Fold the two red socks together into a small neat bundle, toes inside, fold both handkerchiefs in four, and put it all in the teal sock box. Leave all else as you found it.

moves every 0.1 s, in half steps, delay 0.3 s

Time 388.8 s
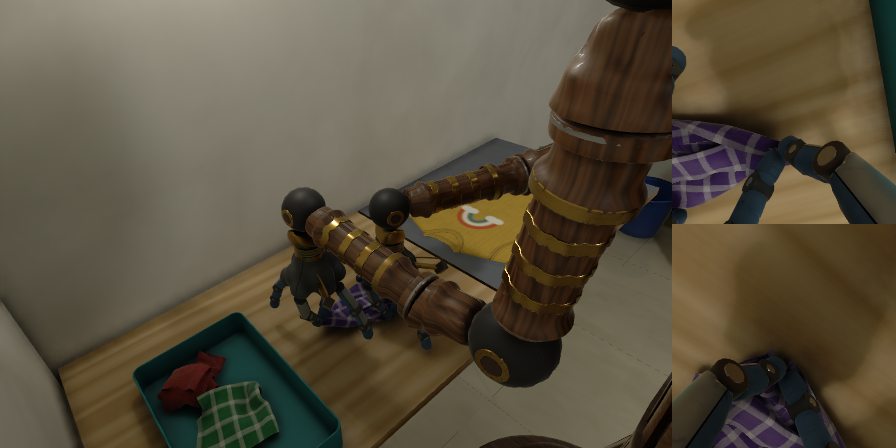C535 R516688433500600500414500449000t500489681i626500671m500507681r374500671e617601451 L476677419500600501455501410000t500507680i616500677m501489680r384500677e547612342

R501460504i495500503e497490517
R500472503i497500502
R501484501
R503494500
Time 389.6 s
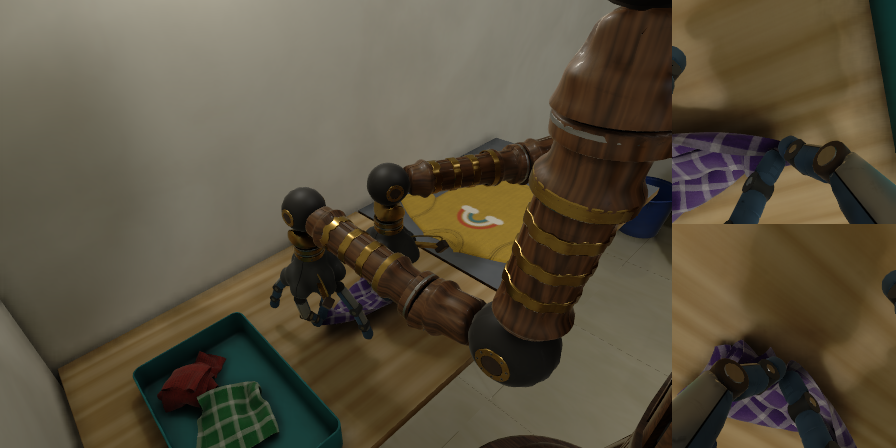C535 R516675434500600500414500449000t500489681i616500677m500507681r384500677e618599454 L476677419500600501455501410000t500507680i616500677m501489680r384500677e547612342

R503488506 L501488504
R501476513501500501500 L501474510501502501500
R499456525504500504500 L502452520504502504500
R499438537507500507500 L502436528506502506500
R499426548507500507500 L502426534507504507500
R499424551508500506500 L502422540508504509500
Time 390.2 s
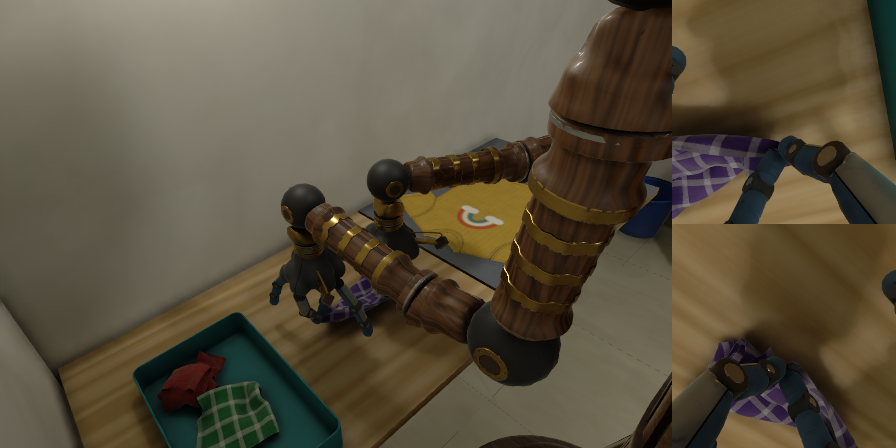C535 R516673436500600501414500449000t500489681i616500677m500507681r384500677e618599455 L476675420500600501455501411000t500507680i616500677m501489680r384500677e546612342

R497424558511500506500e502480540 L502420545511504509500
R494426564511500509500e505478543 L502422548511504509500
R494426569513500510500 L502424551511504509500
R496428568513500510500 L502426554513504510500
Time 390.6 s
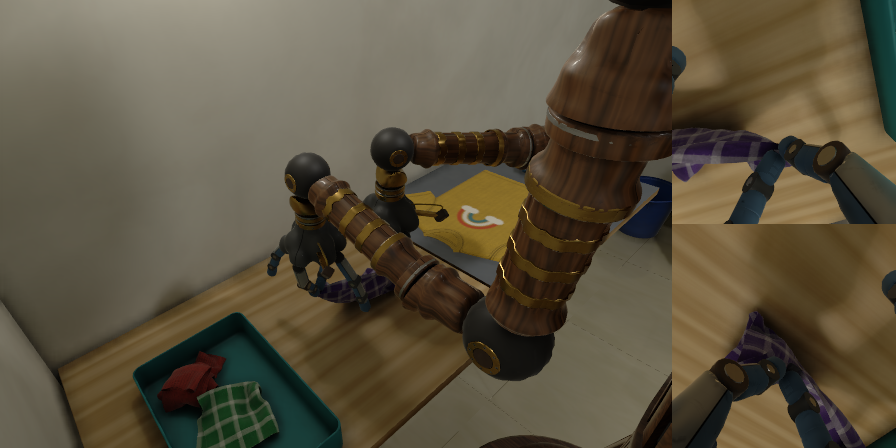C535 R515658446495600506414498449000t500489681i616500677m500507681r384500677e621597460 L475659428494600506453503412000t500507680i616500677m501489680r384500677e545612345

R494434572514500509500 L502430554512504513500
R494438575515500510500 L502436557512504513500
R493444576514500512500 L503442558514504512500
R493450576514500512500 L503448558514506512500
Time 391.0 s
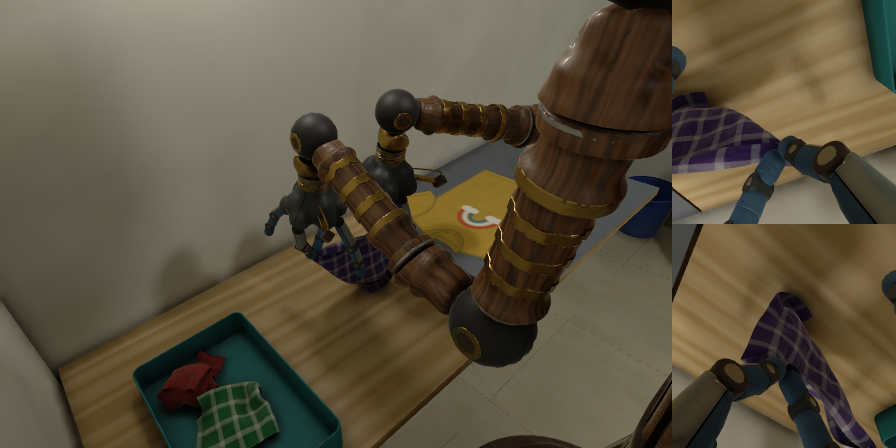C535 R513642461487598515414497449000t500489681i616500677m500507681r384500677e623593468 L475643439487598515450507414000t500507680i616500677m501489680r384500677e541611349

R494460572513500510500 L503458555514506512500
R496472562513500510500e514482529 L502470548513504510500
R496482542510500507500 L502482534508502506500
R498490524506500503500 L502490517504502504500
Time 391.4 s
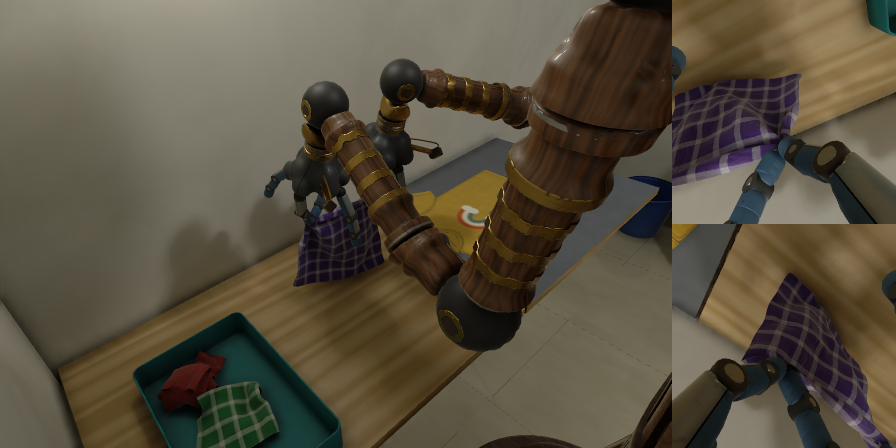C535 R511630478480595525415495448000t500489681i616500677m500507681r384500677e625589475 L475630452479595525446510416000t500507680i616500677m501489680r384500677e538610355

R498494510503500503500 L503496506
L501498499
hold
L500498497
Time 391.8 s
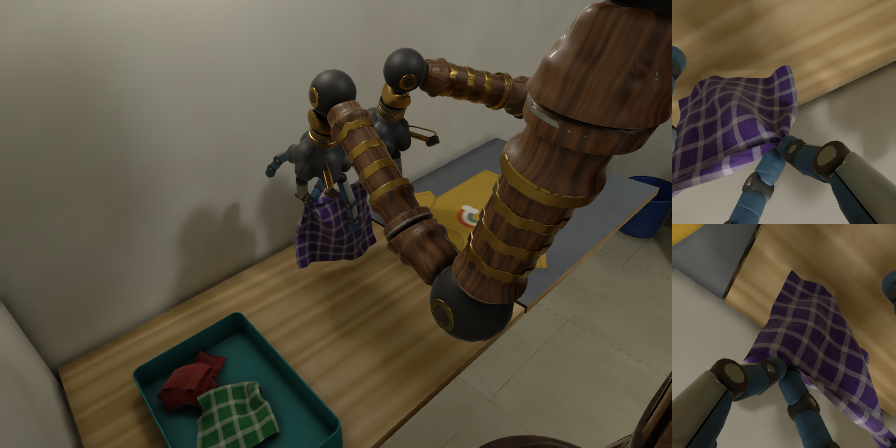C535 R509626488475592531415494448000t500489681i616500677m500507681r384500677e627586479 L475626461475592531444512418000t500507680i616500677m501489680r384500677e537609357

R501500499
hold
R501500499
hold
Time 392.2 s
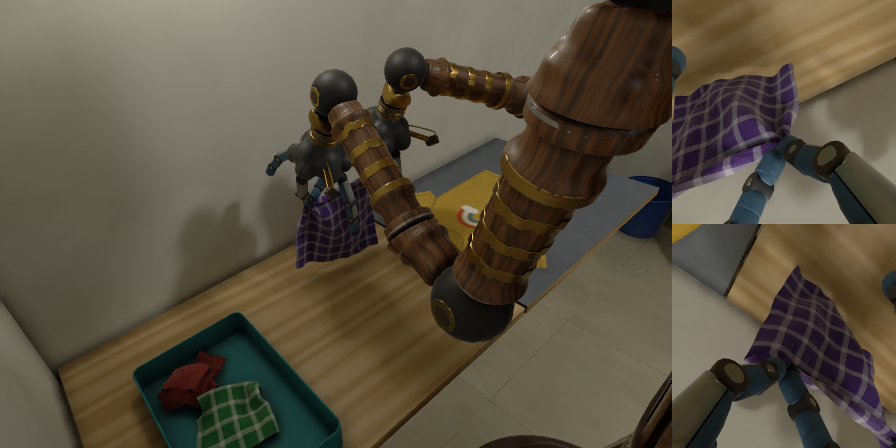C535 R509626489474591531415494448000t500489681i616500677m500507681r384500677e628586479 L475626461475591531444512418000t500507680i616500677m501489680r384500677e537609357

hold
hold
R500500497
hold
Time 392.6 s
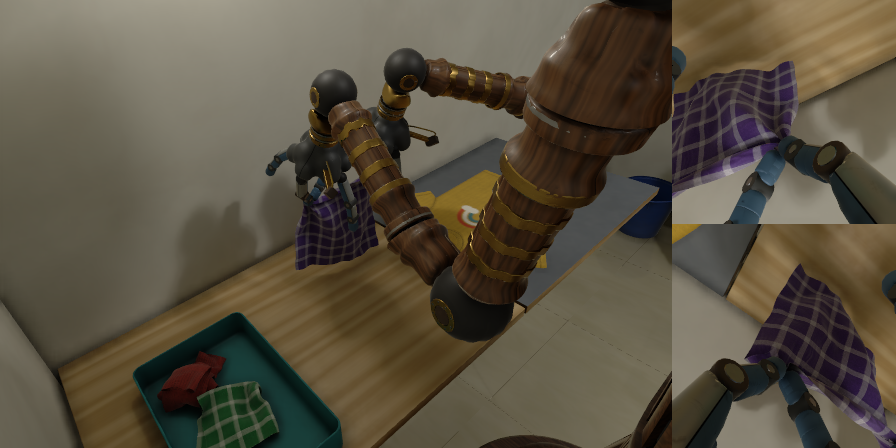C535 R509626489474591531415494448000t500489681i616500677m500507681r384500677e628586479 L475626461475591531444512418000t500507680i616500677m501489680r384500677e537609357

hold
hold
hold
hold
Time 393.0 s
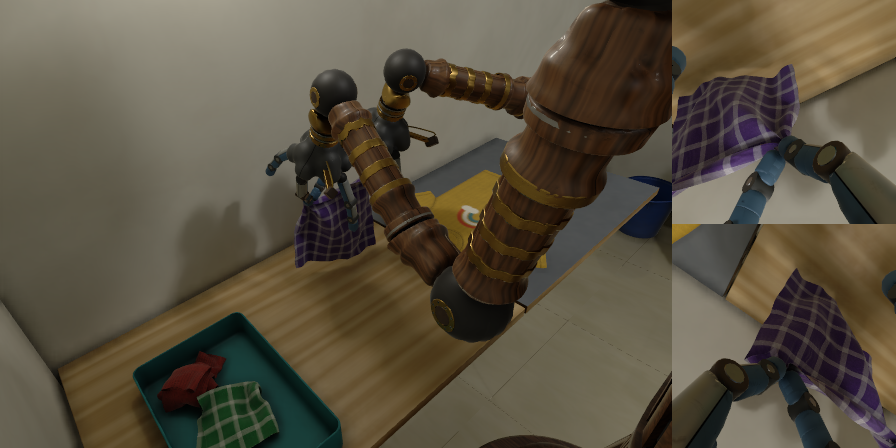C535 R509626489474591531415494448000t500489681i616500677m500507681r384500677e628586479 L475626461475591531444512418000t500507680i616500677m501489680r384500677e537609357

hold
hold
hold
hold
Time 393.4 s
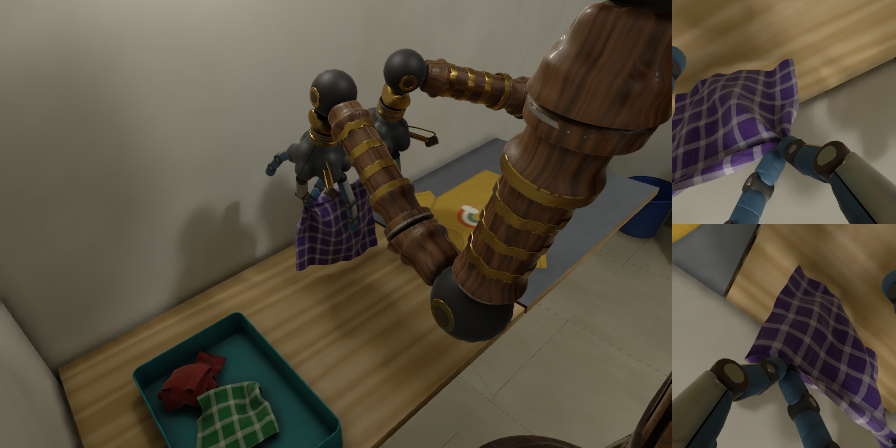C535 R509626489474591531415494448000t500489681i616500677m500507681r384500677e628586479 L475626461475591531444512418000t500507680i616500677m501489680r384500677e537609357

hold
hold
hold
hold
